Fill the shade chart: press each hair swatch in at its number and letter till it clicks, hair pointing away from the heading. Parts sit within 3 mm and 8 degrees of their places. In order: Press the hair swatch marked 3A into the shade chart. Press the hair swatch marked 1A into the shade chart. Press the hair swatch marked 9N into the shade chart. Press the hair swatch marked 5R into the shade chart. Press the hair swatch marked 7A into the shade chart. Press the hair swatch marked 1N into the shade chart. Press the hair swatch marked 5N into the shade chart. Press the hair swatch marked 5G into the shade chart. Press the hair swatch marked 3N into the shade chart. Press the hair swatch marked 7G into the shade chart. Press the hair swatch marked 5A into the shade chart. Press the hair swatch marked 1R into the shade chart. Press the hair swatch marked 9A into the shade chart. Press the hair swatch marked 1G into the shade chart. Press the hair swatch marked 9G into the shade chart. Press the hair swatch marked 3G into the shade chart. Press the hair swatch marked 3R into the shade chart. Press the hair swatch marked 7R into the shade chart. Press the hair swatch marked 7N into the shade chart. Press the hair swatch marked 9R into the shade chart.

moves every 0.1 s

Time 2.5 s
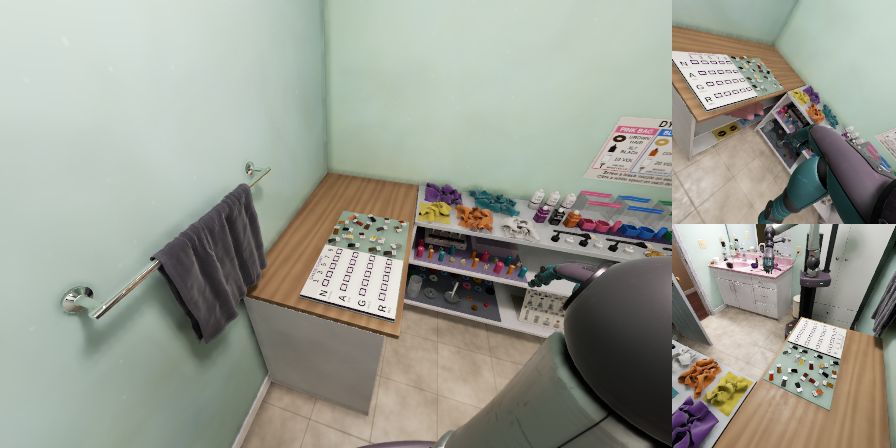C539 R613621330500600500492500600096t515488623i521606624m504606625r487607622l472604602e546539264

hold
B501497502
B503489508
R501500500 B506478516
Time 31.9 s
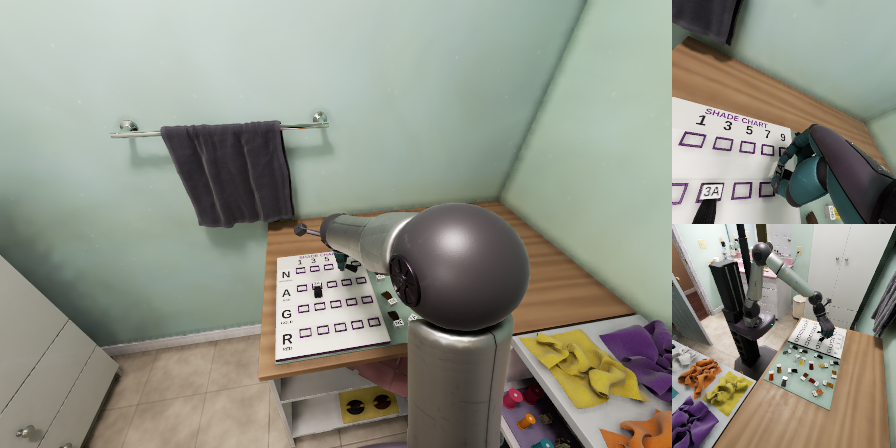C539 R504642381500600499528501596009t515530624i516563625m506545563r490543556l478542551e521543283

R443500479502561499500
R441502477501562499500
R445505478501558499500
R453507480500550500500
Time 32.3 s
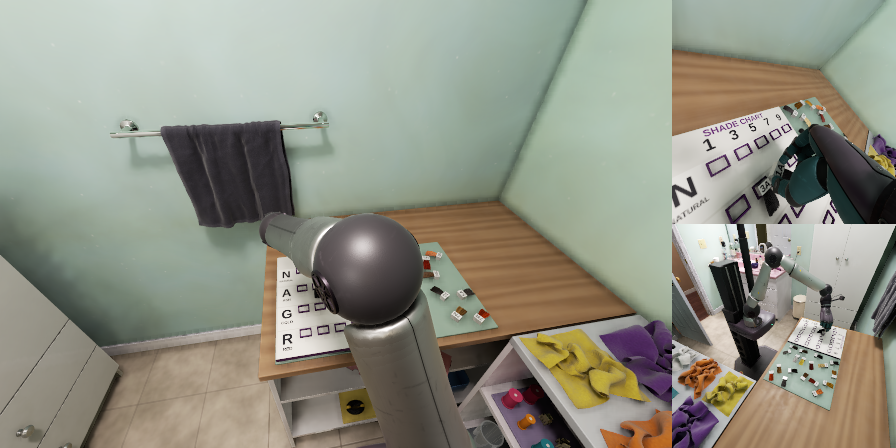C539 R488643375500600500579500562009t515530624i516563625m506545563r490543556l478542551e505550289

R463509483500539500500
R472511487499529500500
R482512491499519500500
R489512494499512500500
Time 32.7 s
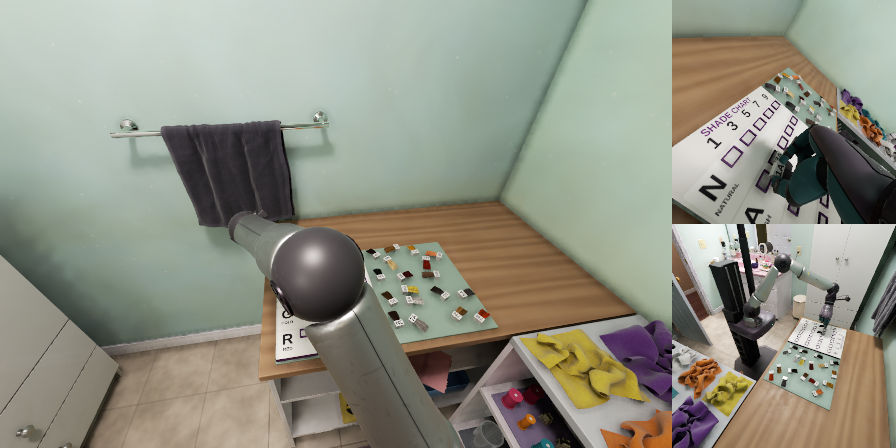C539 R476646370501600500597499522009t515530624i516563625m506545563r490543556l478542551e494558294

R495512497
R498510498500503501500
R500508499
R501505499
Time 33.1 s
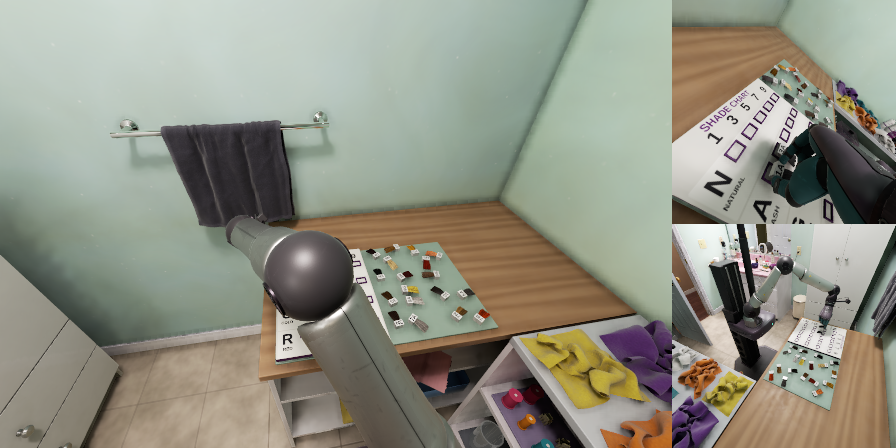C539 R474649370501600500599499517009t515530624i516563625m506545563r490543556l478542551e492560296

hold
hold
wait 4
R502500499
hold
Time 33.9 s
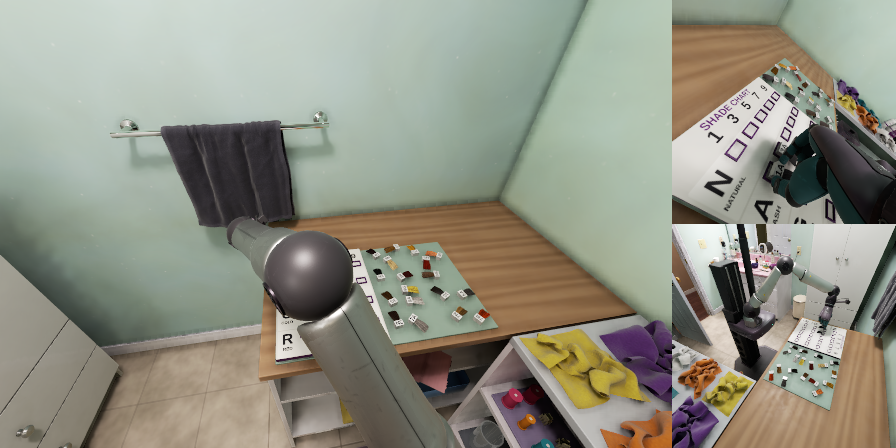C539 R474650370500600500599500517009t515530624i516563625m506545563r490543556l478542551e492560296

hold
hold
R501501500500501500500
R501503500
R501506500500502500500
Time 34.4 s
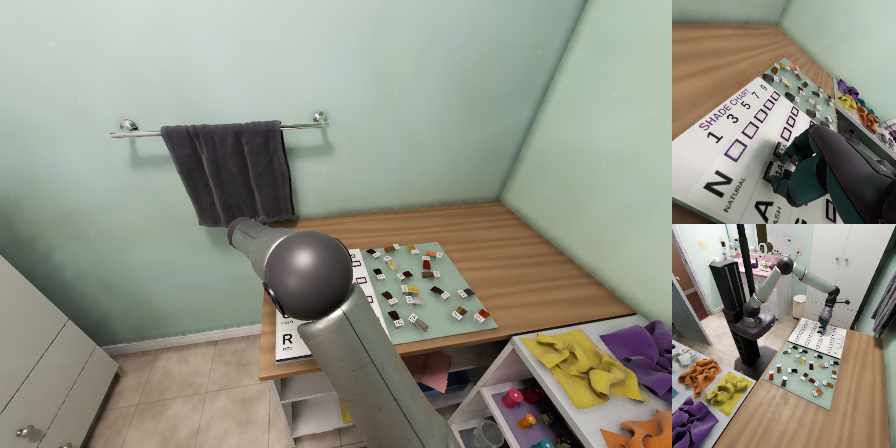C539 R474651370500600500599500516009t515530624i516563625m506545563r490543556l478542551e492560296

R501507500
R501507500
hold
R501503499
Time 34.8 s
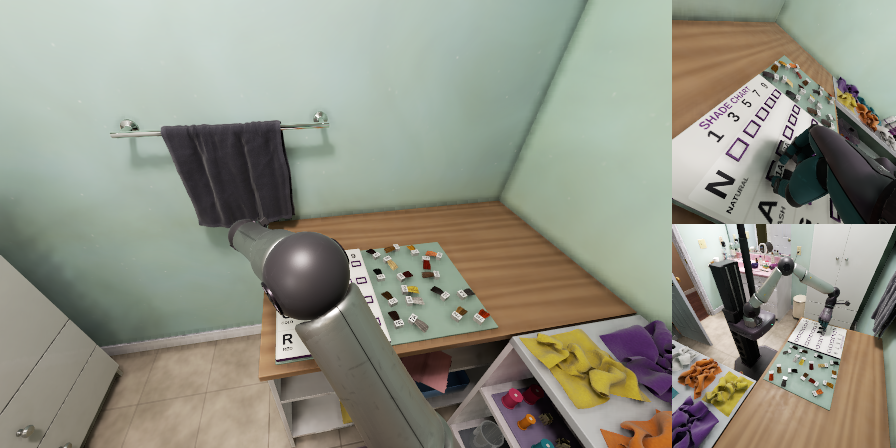C539 R474653370500600500599500515009t515530624i516563624m506545563r490543556l478542551e491561297

hold
hold
R501503499t503525491i504477491m500500501r500500501l500500501
R501506499t505538482i507465482
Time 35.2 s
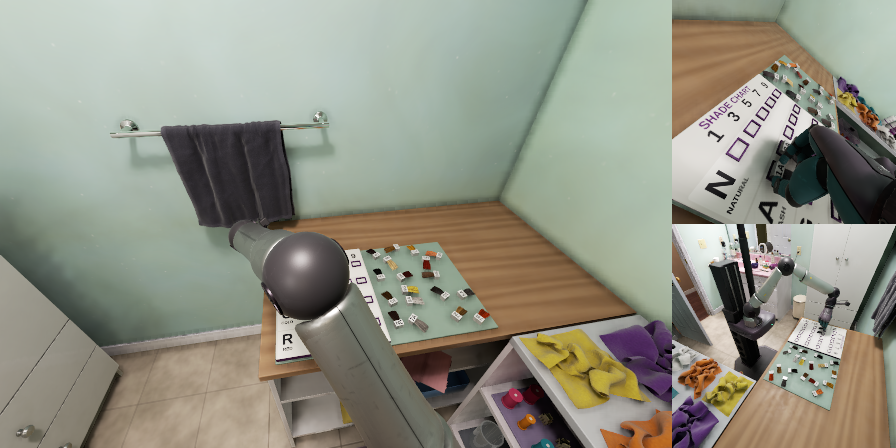C539 R474653370500600500599500515009t515530624i516563624m506545563r490543556l478542551e491561297

R501510499t506541479i507462479
R501514499t506541479i507462478
R501516499m500500499r500500499l501500499
R501518499i508461478
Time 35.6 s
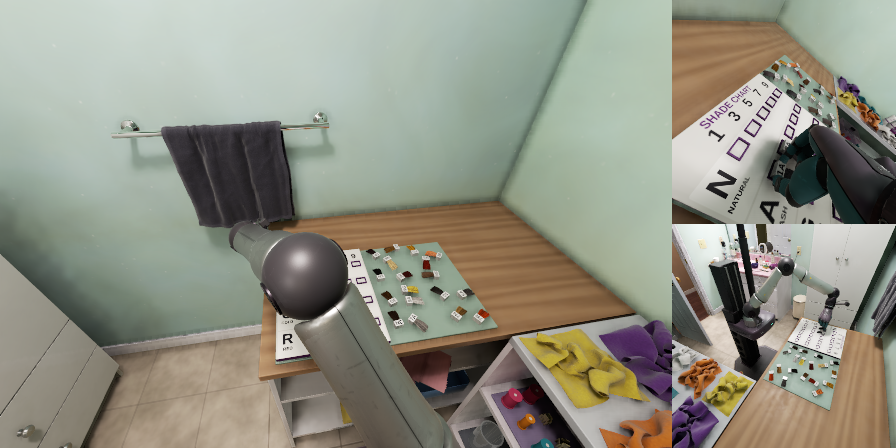C538 R474654371500600501599500515007t514531623i516562624m506545563r490543557l478542552e491562298

hold
hold
hold
R502509499t505531487i506469486
R502502499t502511497i502489497
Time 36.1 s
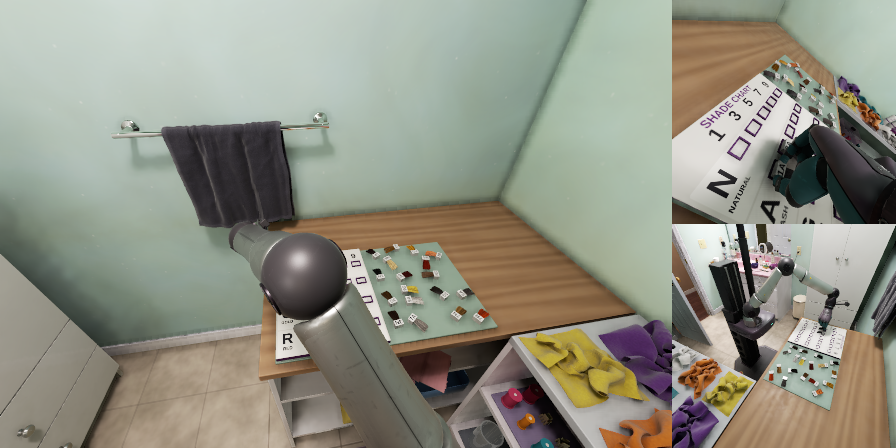C538 R474654371500600501599500515007t514531623i515562624m506545563r490543556l479542551e490562298

R502499499t500499500i500501500
R502496499t500497500i500503500
R502488499i500504500
R503480499
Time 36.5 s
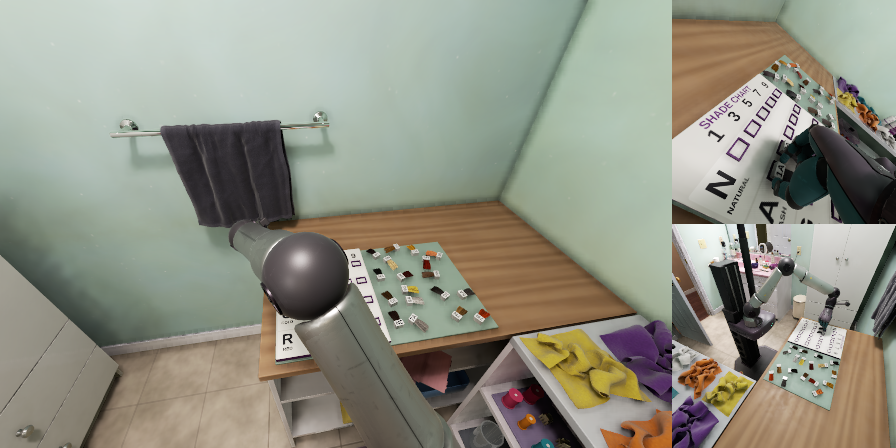C539 R475652370500600500599500515013t514528623i515566624m506545563r490543556l479542551e491561297

R511477503500498500500i500501500
R522479508500496500500t501498500m500499503r500499502l500499501
R542485517500493500500t501497501i500500501m500499506r500497503l501497503
R558488525500490500500i500501501r500498506l500498505
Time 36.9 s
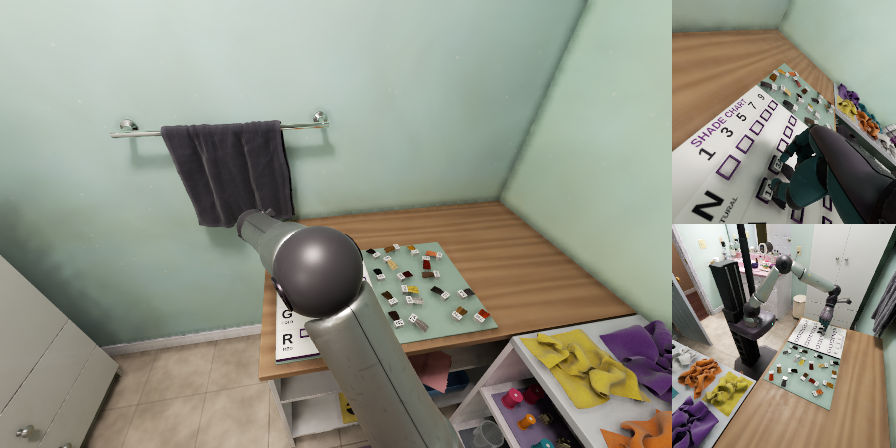C539 R482646373500600500598500519014t514526624i515567625m506543567r490541558l479540553e495558296

R572492530500488500500i500502501m500500506r500499504
R579495533500487500500m500500505l500500502e535486505
R582497534500487500500m500500505r500500502l500500502
R583499534501487500500m500500502
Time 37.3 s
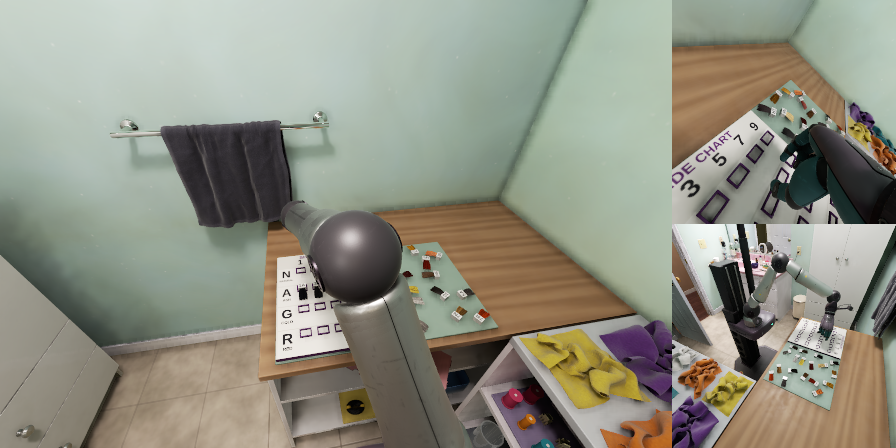C539 R502645382500600499595500531016t514525624i516569626m507543572r490540562l478539556e505554297

R583499534501487500500m500500502r500500502
R582501533501487500500r500500502l501500502
R575501530501488500500
R565503526500489500500r500500502
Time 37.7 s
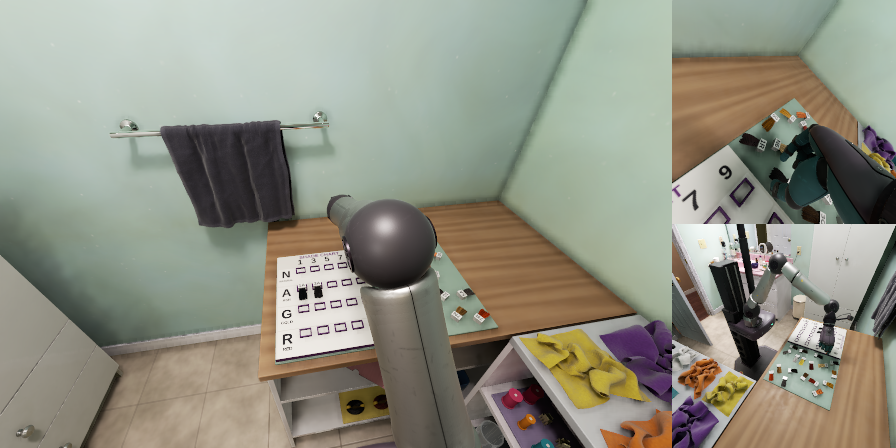C539 R529645394500600500589500545016t514525624i516569626m507543574r490540564l479539558e514552300

R551504521501491500500l500500501
R539505516501494499500l500500501
R526506510501496499500
R517507506
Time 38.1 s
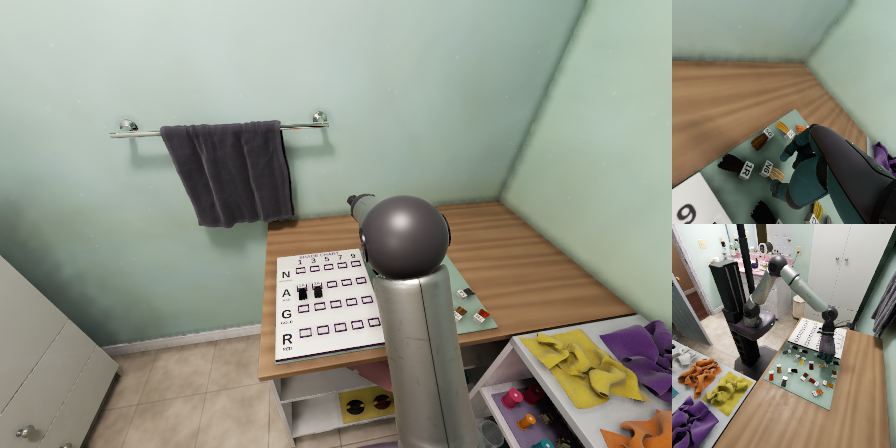C539 R540647399500600500586500551016t514525624i516569626m507543574r490540566l479539559e519553304

R510508503500499500500
R505509501
R502507500
R501505499
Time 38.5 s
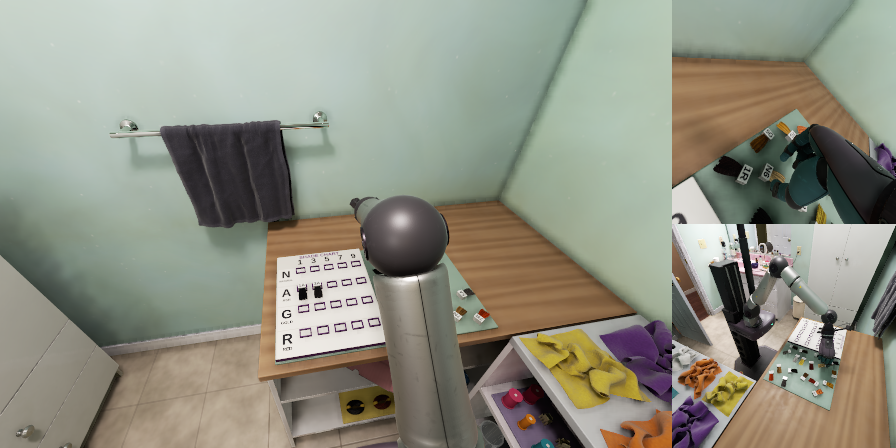C539 R542650400500600500586500552016t514525624i516569626m507543574r490540566l479539559e519554306

R501503499
hold
hold
hold
hold
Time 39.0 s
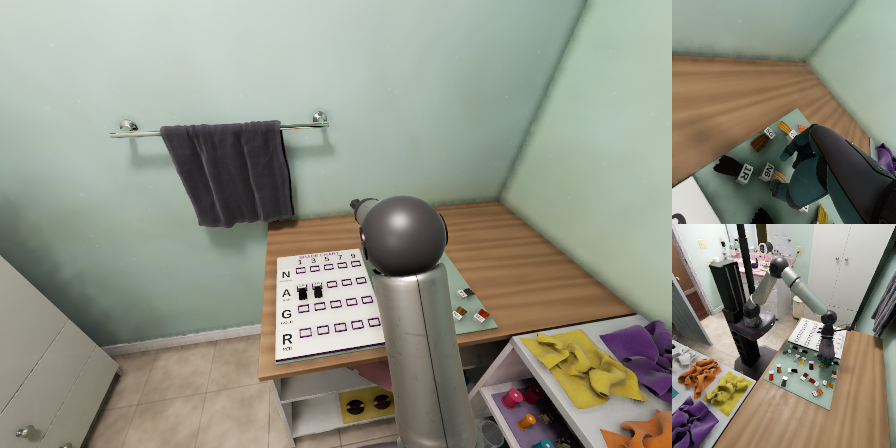C539 R542651400500600500586500552016t514525624i516569626m507543574r490540566l479539559e519555306

R498506502
R496512504
R496516505
R498515503
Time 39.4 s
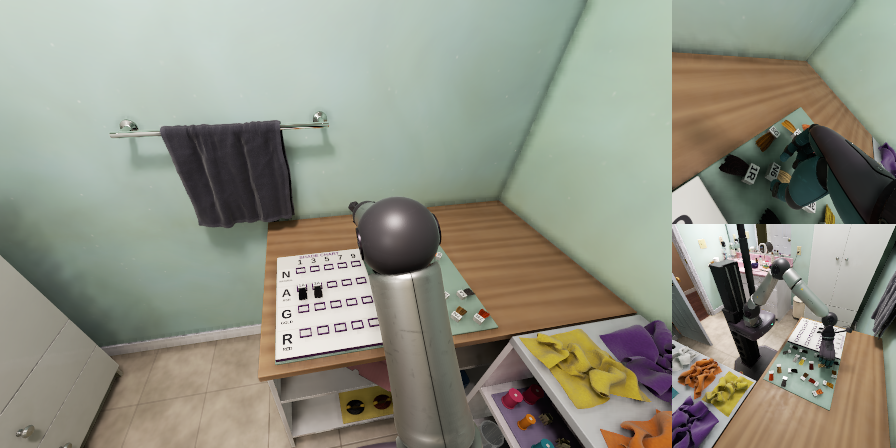C539 R541654401500600500586500552016t514525624i516569626m507543574r490540566l479539559e518556308

R500510501
R500506500t501505500i500495500
R500504499
Ri500494500
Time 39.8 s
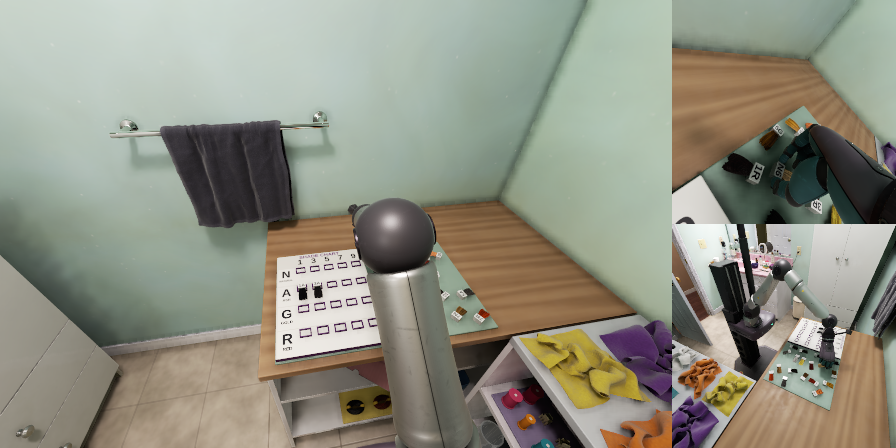C539 R541656401500600500586500551011t515529624i516565626m507543574r490540566l479539559e517557309

R501501499t500504500i500494500
Rt500502500i500495499
Rt500508498i501490497m500500498r500500498l500500498
Rt501514495i502485494m500500497r500500497
Rt501516495m500500497l501500497
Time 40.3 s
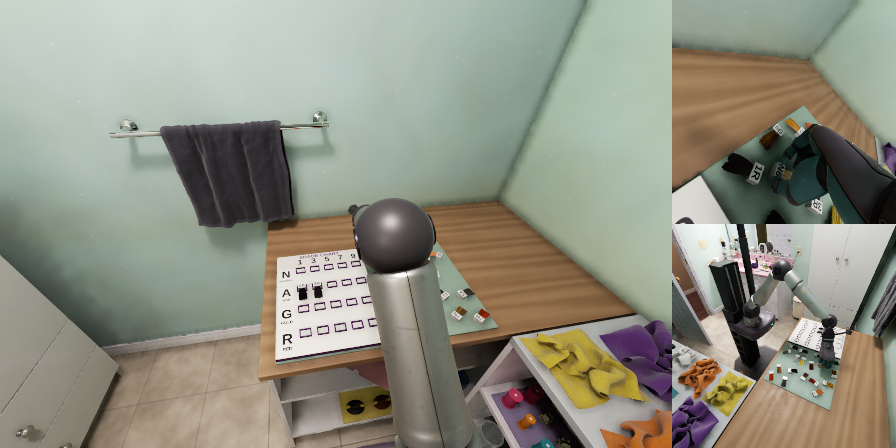C539 R541656401500600500586500551009t515529624i515563626m507543573r490540565l479539559e517558310

Rt502517495i503484495m500500497r500500497
R500498499m500500497r500500497l501501498
R500489499m500500497l500500498
R496479498500501500500m500500497r499500497l500500498
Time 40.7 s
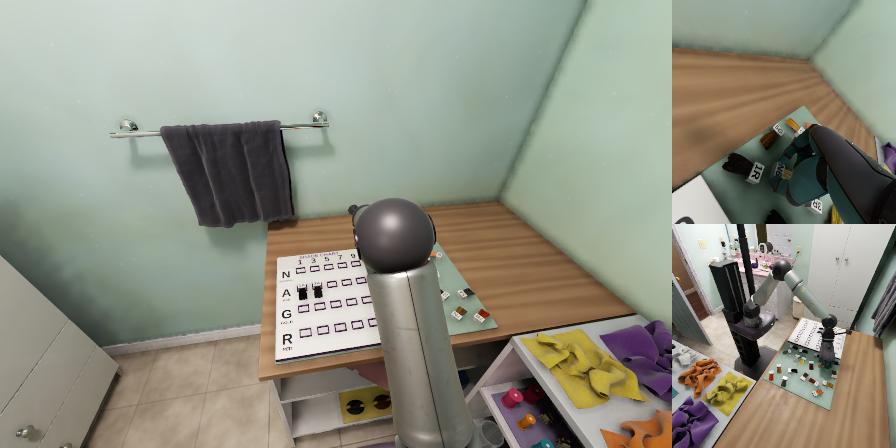C539 R541656401500600500586500551008t515530624i516563626m507543569r491540561l479540556e517557309

R476470493500510500500t501516495m500500497l500500498
R453469487500520500500m500500497r500501497l500501498e482498491
R435475483500527500500
R432484481500528500500t502516495m500500497r500501498l500501498
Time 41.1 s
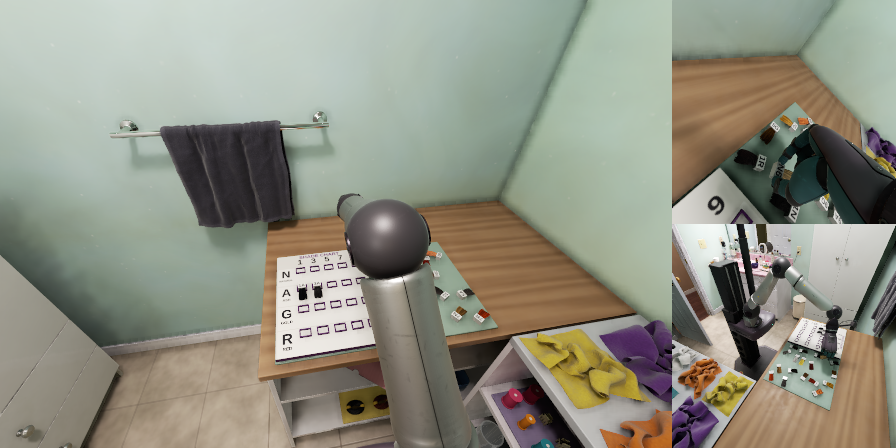C539 R530648399500600500593500538008t515530624i516562626m507543565r490541558l479540553e513556306

R445495484500523500500
R462504488500516500500
R480509493m500502499r500501499l500501499
R492510496
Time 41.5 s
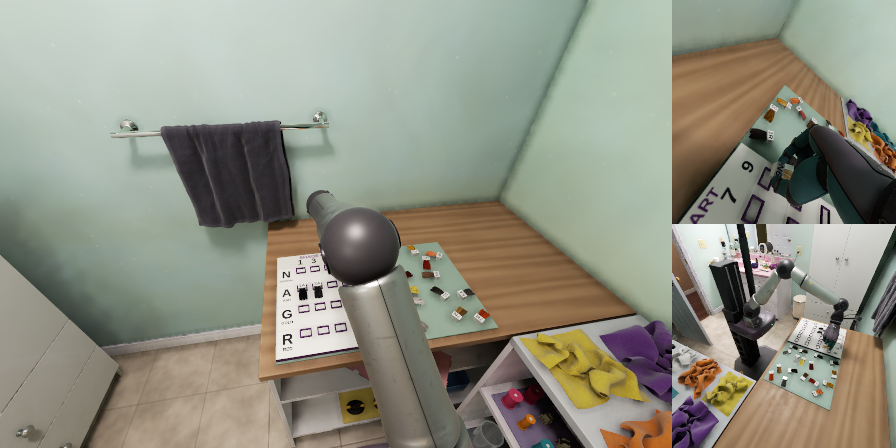C539 R516647395500600500598499518008t515530624i516562626m507544563r490541557l478541551e506560307

R498508498
R500506499
hold
R501502499
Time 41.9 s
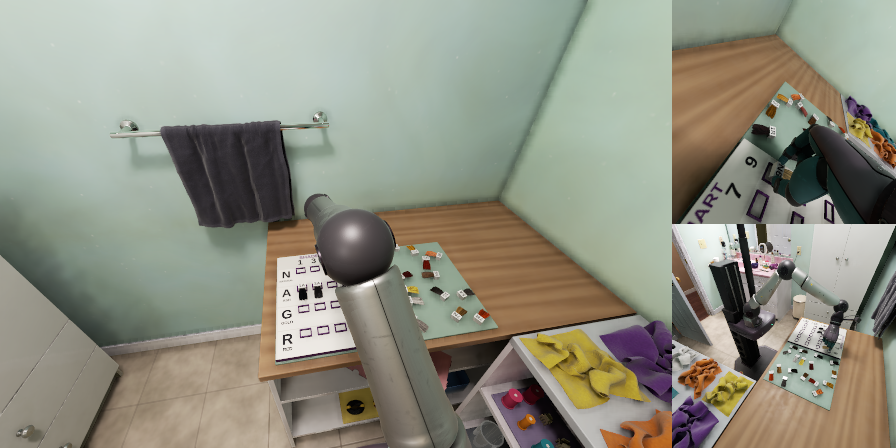C539 R515650395500600500599500517009t515530624i516562626m507545563r490542556l478542551e505561308

hold
R501500499
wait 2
R501502500500503500500
R501504500500505501500
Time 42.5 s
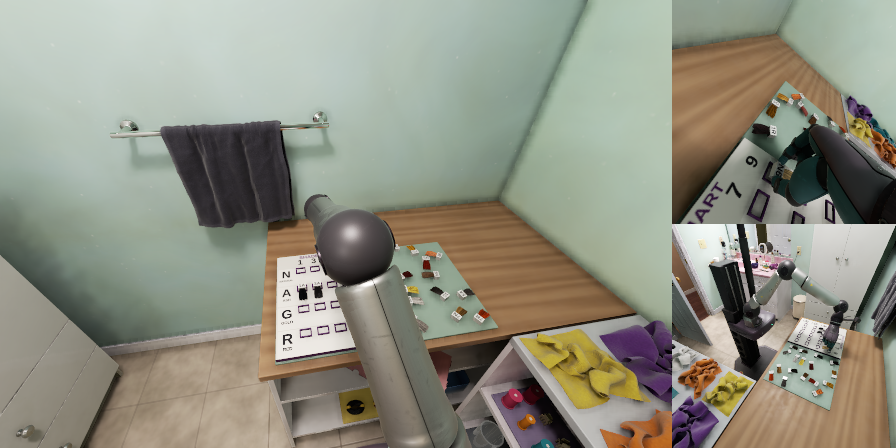C539 R515650394500600500599500517009t515530624i516562626m507545563r490542556l478542551e505561308

R501507500
R501508500
R501507499
R501505499
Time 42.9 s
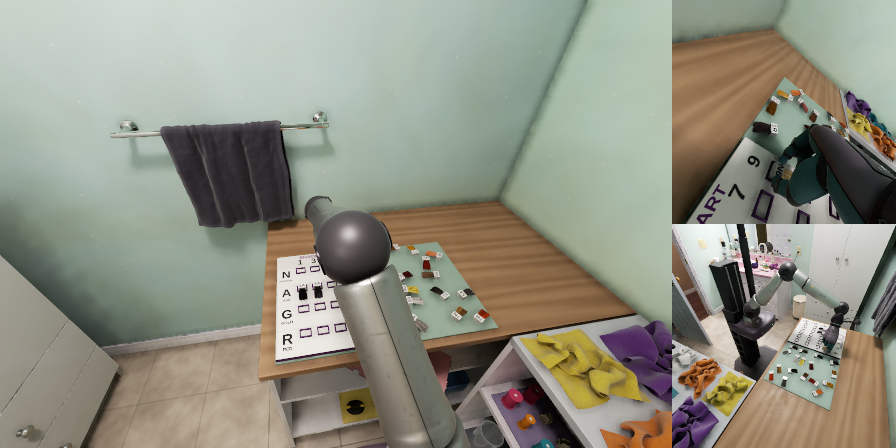C539 R515653395500600500599500513009t515530624i516562626m507545563r490542556l478542551e505563310

hold
hold
R501504499t504521493i503480492r499501500
R501507499t505534485i505468484m500499501r499501501l501500501
